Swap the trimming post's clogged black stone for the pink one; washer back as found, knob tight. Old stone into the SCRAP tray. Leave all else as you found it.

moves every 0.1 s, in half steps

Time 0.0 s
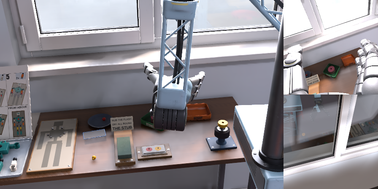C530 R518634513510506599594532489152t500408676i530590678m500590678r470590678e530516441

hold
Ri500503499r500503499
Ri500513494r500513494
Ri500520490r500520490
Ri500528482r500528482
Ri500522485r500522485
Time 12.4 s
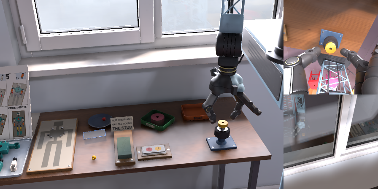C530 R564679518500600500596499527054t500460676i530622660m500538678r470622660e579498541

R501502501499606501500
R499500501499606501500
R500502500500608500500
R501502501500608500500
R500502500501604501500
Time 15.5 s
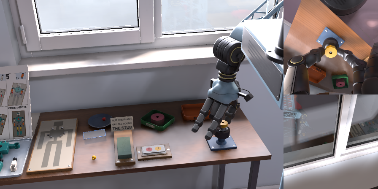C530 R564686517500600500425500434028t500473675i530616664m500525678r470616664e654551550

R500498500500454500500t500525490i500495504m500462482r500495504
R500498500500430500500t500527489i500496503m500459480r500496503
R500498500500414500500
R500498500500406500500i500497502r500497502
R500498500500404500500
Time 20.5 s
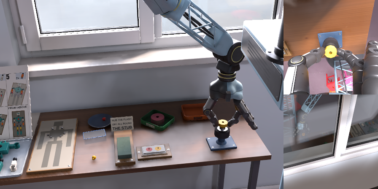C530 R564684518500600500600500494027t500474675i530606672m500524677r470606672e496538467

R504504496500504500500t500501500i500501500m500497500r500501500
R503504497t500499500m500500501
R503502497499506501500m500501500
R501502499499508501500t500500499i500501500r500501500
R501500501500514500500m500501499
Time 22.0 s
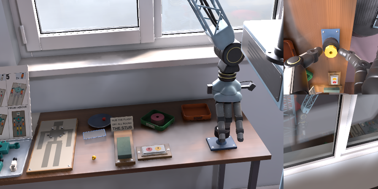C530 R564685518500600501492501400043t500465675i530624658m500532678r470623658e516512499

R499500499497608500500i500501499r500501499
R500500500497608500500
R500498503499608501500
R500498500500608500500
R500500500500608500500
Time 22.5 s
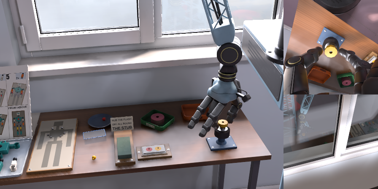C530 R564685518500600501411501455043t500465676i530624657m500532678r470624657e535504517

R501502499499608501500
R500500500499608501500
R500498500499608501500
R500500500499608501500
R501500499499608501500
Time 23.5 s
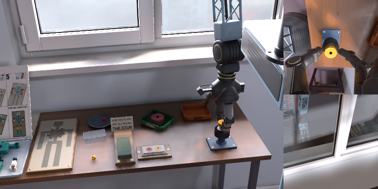C530 R564685517500600500490500600043t500465676i530624657m500532678r470624657e563502536

R501500499500608500500
R500500500500608500500
R500500500500608500500e561510529
R503500500499606501500
R501500499500606500500
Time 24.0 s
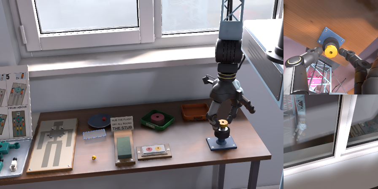C530 R564685517500600500586500551043t500465676i530624657m500532678r470624657e578504543

R500500500500608500500
R500500500500608500500
R500500500500608503500
R500500500500608503500e610546528
R501498501500608500500
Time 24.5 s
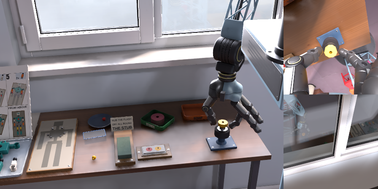C530 R564685517500600500588500453043t500465676i530624657m500532678r470624657e605513551

R500498500500608500500
R500500500500606500500
R503502500501604501500
R500500500501602501500
R500500500500598500500
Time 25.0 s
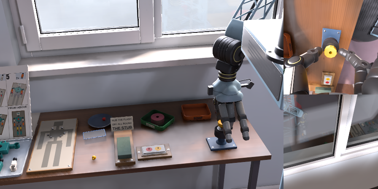C530 R564685517500600500509500400043t500465676i530624657m500532678r470624657e631529554

R500500500500586500500
R500502500500566500500
R500500500500540500500
R500500500501516501500
hold
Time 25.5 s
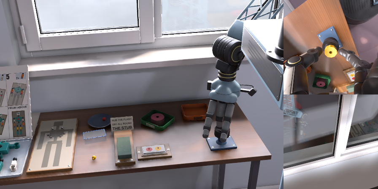C530 R564685517500600500459500409043t500465676i530624657m500532678r470624657e642538553

hold
hold
R499500499t500504500m500497501
Rt500508500m500494501
R500500497500498500500t500511500m500491500
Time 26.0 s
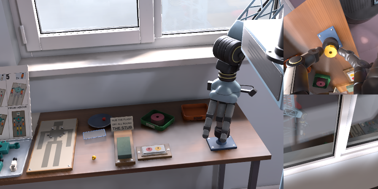C530 R564685517500600500459500409036t500470676i530624657m500529679r470624657e642538553

Rt500506500m500494500
R500498500500498500500t500501500m500494500
R499498499500494500500t500505498i500499501m500493498r500499501
R500500497500474500500t500513495i500495504m500482493r500495504
R500500500500450500500t500521492i500493506m500473488r500493506
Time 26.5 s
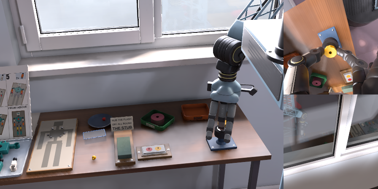C530 R564685517500600500472500404028t500472676i530622659m500524678r470622659e641537553

R500500500500426500500t500521492i500492506m500472488r500492506
R499498499500410500500t500521492i500492506r500492506
R499498499500400500500i500492506r500492506
R499498499500396500500i500492505r500492505
R499498499500394500500i500492505r500492505
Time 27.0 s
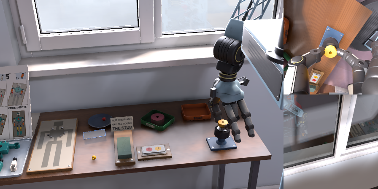C530 R564685517500600500556500417027t500473676i530610668m500523678r470610668e621522554

R497498497500392500500i500492505r500492505
R497498497500390500500i500492505r500492505
R497500497501390499500i500492504r500492504
R499500496501390499500t500520493i500492504r500491504
R499500496500390500500i500493504r500493504
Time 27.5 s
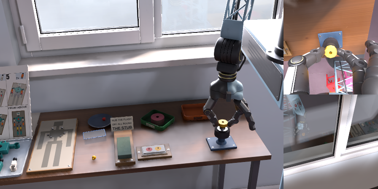C530 R564685517500600500600500505027t500473675i530599674m500524678r470598674e594509549

R499500496500390500500
R499500496500390500500
R499500496500390500500
R499500496500390500500
R500500497500390500500
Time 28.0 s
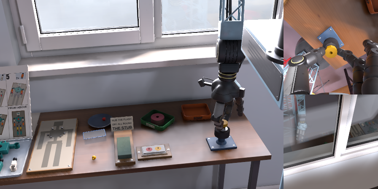C530 R564685517499600500547500588027t500474675i530595676m500525678r470595676e572503540

R500500497500390500500
R500500497500390500500
R500500497500390500500
R499500499500390500500
R499500499501390499500
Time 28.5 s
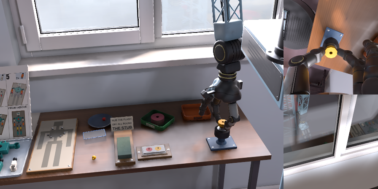C530 R564685517500600500449500586027t500474675i530595676m500525678r470595677e558501533

R499500499501390499500
R499500499500390500500
R500500500500390500500
R499500499500390500500
R497500500500390500500
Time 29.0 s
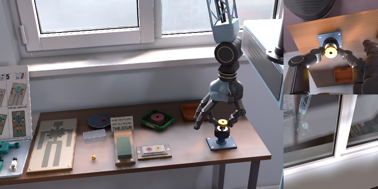C530 R564685517500600500401500510027t500474675i530595676m500524678r470595677e545502525

R497500500500390500500
R499498499501390499500
R499498499503390500500
R499500499500392500500
R499500499500392500500
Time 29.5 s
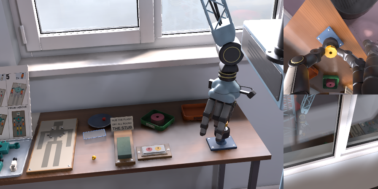C530 R564684518500600499448499414027t500474676i530595676m500524678r470595677e529506512

R499498499501390501500
R499500499503390500500
R500500497503392500500
R500498497500394500500
R500500497500396500500e438556416
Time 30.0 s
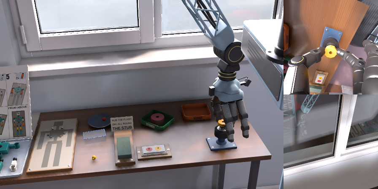C530 R564684518500600499546499411027t500473676i530595676m500524678r470595677e509517491

R501500499501400501500
R501498499501400501500
R501500499501400501500e456564421
R503500497501402501500
R503500497501402501500
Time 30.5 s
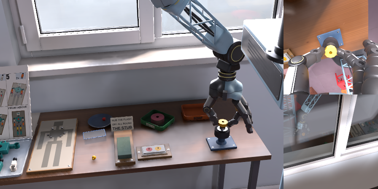C530 R564684518500600499597500475027t500473676i530595676m500524678r470595677e497533471

R503500497501408501500
R503500497501426501500e481554442
R503500497501450501500
R503498497500476500500
R503500497500494500500
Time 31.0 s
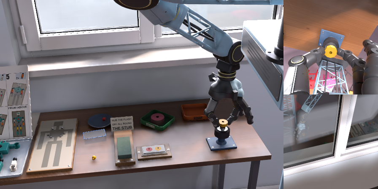C530 R564684518501600500594500534027t500474676i530595676m500524678r470595677e493545459

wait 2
Rt500514495m500479492
Rt500504499m500494498
R503498497499504501500t500499500m500501500
R503498497499506501500
R501498499500508500500t500499500
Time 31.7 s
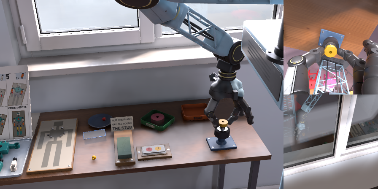C530 R564684518500600500595500532031t500471676i530595676m500526678r470595677e493545460

R501496499500514500500m500501500
R501498499500532500500t500497500m500503500
R501500501500556500500t500494500i500511494m500506500r500511494
R500498503500576500500t500493500i500517491m500506500r500517491
R500498500500588500500t500495499i500519489m500504500r500519489e522448555
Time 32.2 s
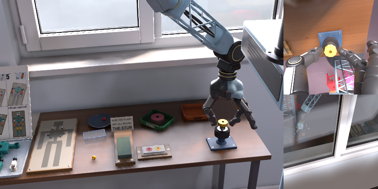C530 R564683518500600500600500493041t500467676i530604672m500531678r470603672e496536467

R500500500500594500500t500499500i500516489m500501500r500516489
R500500500499598499500i500510492r500513489
R500498500499600499500t500501500i500510492
R500498500499600499500i500507494r500507494
R500498500499600499500e546446569
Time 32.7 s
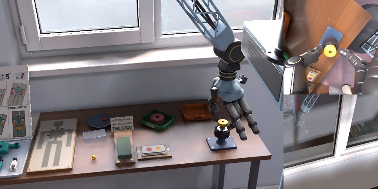C530 R564683517500600500547500412044t500465676i530624658m500532678r470624658e505521485

R499500501500602500500
R500500500500604500500i500503497
R500498500499606499500
R500498500499608499500
R501500501499610499500
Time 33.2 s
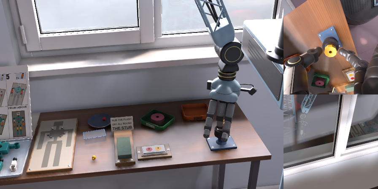C530 R564684518500600501452501412043t500465676i530622659m500532678r470625657e521508504

R500500500499610501500
R500500500499608501500
R500498500499608501500
R500500500499608501500
R500500500499608501500
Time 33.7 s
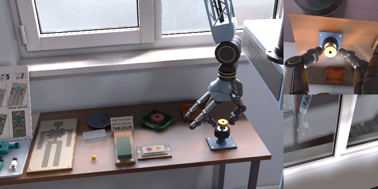C530 R564684518500600501400500496043t500465676i530622659m500532678r470625657e540502521

R500500500497608500500
R501500499497610500500
R501500499500610500500
R500500500500608500500
R499500499499606501500
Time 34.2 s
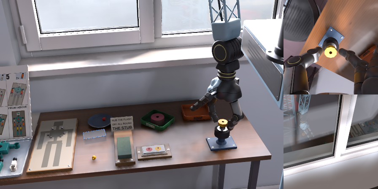C530 R564684517501600500438500578043t500465676i530622659m500532678r470625657e553500530

R501500499499608501500
R501500499500608500500
R501500499500608500500
R501500499500608500500
R501500499500608500500
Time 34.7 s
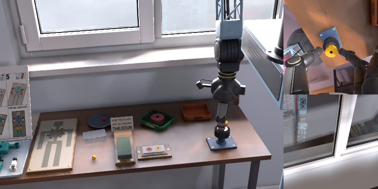C530 R564684517501600500544500590043t500465676i530622659m500532678r470625657e566501537

R499500499500608500500
R500500500500608500500
R501500501500608503500e582516534
R501500501500608503500
R500498500500608500500
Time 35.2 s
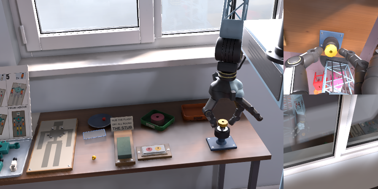C530 R564684517500600500600500509043t500465676i530622659m500532678r470625657e585505545

R500498500500608500500
R500500500500610500500
R501502499499608501500
R500500500501606501500
R499500501501604501500
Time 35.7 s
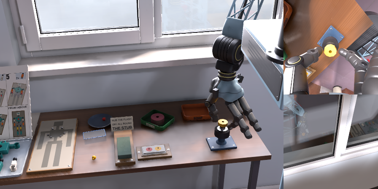C530 R564684517501600500560500420043t500465676i530622659m500532678r470625657e612516553

R500500500500602500500
R501500501500600500500
R500500500500598500500
R500500500501594501500
R500500500501578501500
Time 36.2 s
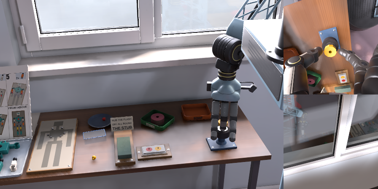C530 R564684517500600500481500402043t500465676i530622659m500532678r470625657e636532554

R500500500500556500500
R500500500500532500500
hold
hold
hold
R501500501t500501500i500502498m500499500
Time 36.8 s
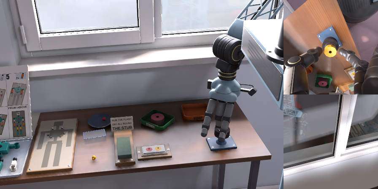C530 R564684517500600500455500411043t500465676i530622659m500532678r470625657e642537553

Rt500505500m500495500
R501500501500498500500t500508500m500492500
Rt500511500i500503497m500489500
R500500500500498500500t500503499i500503497m500496499r500499501
R500500500500494500500t500504498i500500499m500492497r500494505
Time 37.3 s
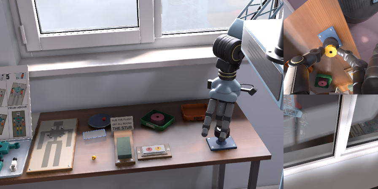C530 R564684517500600500456500410031t500472676i530621660m500526679r470624657e642537553

R500502500500474500500t500507497i500496503m500487495r500493506
R500500500500450500500i500493505r500493506
R500498500500426500500t500508498i500494505m500487496r500492506
R500500500500410500500i500496503r500492506
R499500499500402500500i500499501r500492506
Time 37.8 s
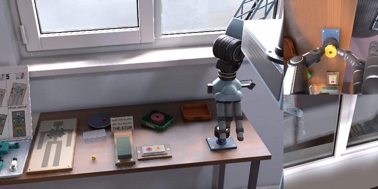C530 R564684517500600500516500401028t500473675i530610669m500525677r470613666e630527554

R499498499500400500500i500498501r500492505
R499500499500398500500r500492505
R499500499500394500500r500493504
R499500499500390500500r500492504
R500500497500390500500
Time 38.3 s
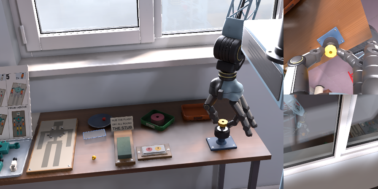C530 R564684517500600500591500459028t500473675i530603673m500525677r470601673e606513552

R500500497500390500500r500494503
R500500497500390500500r500494502
R499500499500390500500
R499500499501390499500
R499500499501390499500
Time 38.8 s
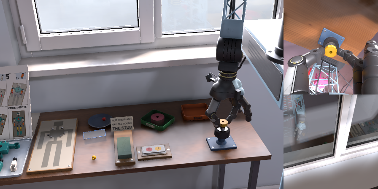C530 R564684517499600500588500548028t500473675i530603673m500525677r470594676e581503544

R499502499500390500500
R500502500500390500500
R500500500501390499500
R499500499501390499500
R499502499500392500500
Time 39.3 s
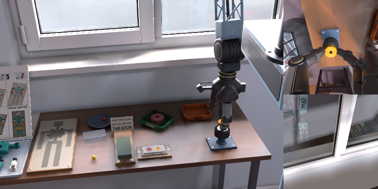C530 R564684517500600500503500600028t500473675i530603673m500525677r470594676e564501536

R500500500500392500500
R500500500500390500500
R499500499501390499500
R500500500501392499500
R500500500500392500500
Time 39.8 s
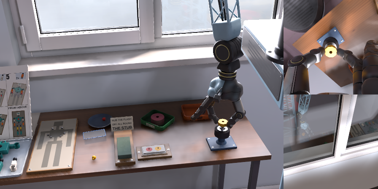C530 R564684518500600500416500554028t500473675i530603673m500525677r470594676e551500528

R500500500500392500500
R500500500500390500500
R499500499501390499500e435510454
R500500500501392501500e428514446
R500498500501392501500
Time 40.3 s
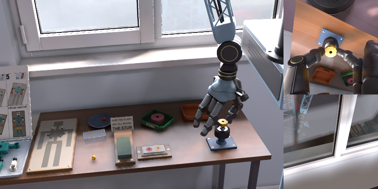C530 R564683518499600499415499447028t500473675i530603673m500525677r470594676e537502519

R500500500501392499500
R500500500501392499500
R500498500501390499500
R501500499501390501500
R501500499501392501500
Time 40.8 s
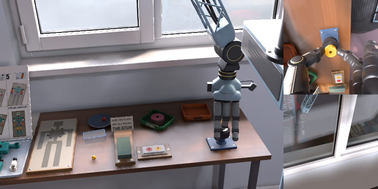C530 R564683518499600499502499400028t500473675i530603673m500525678r470594676e517511500

R503500500503396500500
R503500500503398500500
R503500500501398499500
R503500500500400500500
R503500500501404501500
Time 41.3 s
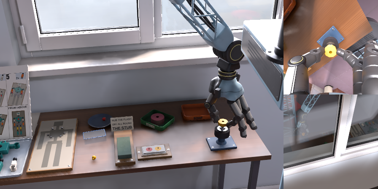C530 R564683518500600499577499437028t500473676i530603673m500524678r470594676e502525480

R503500500501406501500
R503500500501404501500e468564432
R503500500501406501500
R501500501501424501500
R501498501501446501500
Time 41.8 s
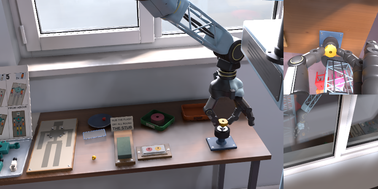C530 R564683518500600500598500520028t500473676i530603673m500524678r470594676e494540463

R503488500500472500500
R501472499
R500468500500500500500e498478489
R501472501e498484489
R500484500e501488499
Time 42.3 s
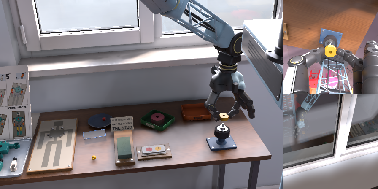C530 R564677518500600500596500528028t500473676i530603673m500524678r470594676e494538459

hold
hold
hold
R489500497500510500500
R476500492500520500500
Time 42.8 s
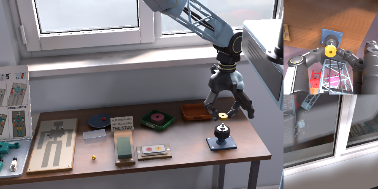C530 R562676517500600499597500523028t500473676i530603673m500524678r470594676e494536459

R465500488500528500500
R457498485501534499500
R451498484501536499500
R451500484500538500500
R454502485500538500500
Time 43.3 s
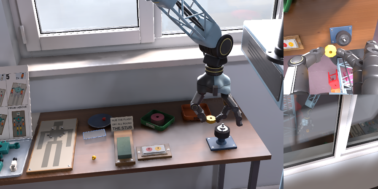C530 R551676513500600500600500491028t500473676i530603673m500524678r470594676e494526456

R455504486500538500500m500489497e505468493
R460512485500536500500e502482493
R462522488500536500500
R469542490500538500500
R478558493500538500500
